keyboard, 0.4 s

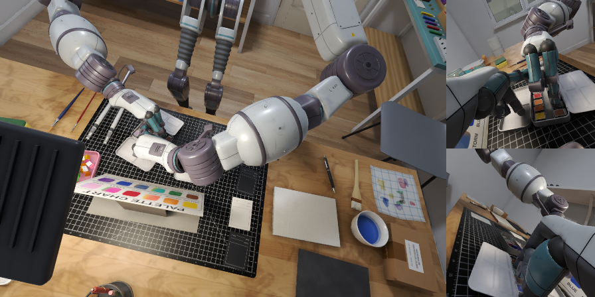R -97 626 370, 46 82 -35, 64 -58 -50, 0, tips 30 55 100, 26 58 153, 8 54 93. L -112 631 296, -16 96 22, 96 21 -21, 0, tips 81 -107 104, 24 -72 157, 8 -55 93. Base. Camera 654, 15 87 47, 99 -17 0

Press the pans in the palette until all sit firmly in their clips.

R> index 0 -2 -1 L> f7 thumb -2 2 -1 index 1 2 0
